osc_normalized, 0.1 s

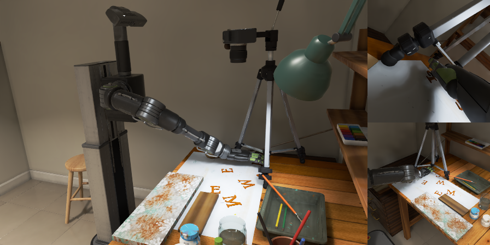R 646 -8 745, 39 12 -91, 87 27 41, 16, tips 56 93 70, 26 109 106, 5 141 91, -18 131 89, -41 112 78. Camera 798 -1147 1310, -35 89 -29, 93 36 -5

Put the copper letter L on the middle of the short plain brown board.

[-0.004, -0.005, -0.010, 0.000, 0.000, 0.000, 0.62, 0.000, 0.000, 0.000, 0.000, 0.000, 0.000, 0.000, 0.000, 0.000, 0.000, 0.000, 0.000, 0.000, 0.000, 0.000]
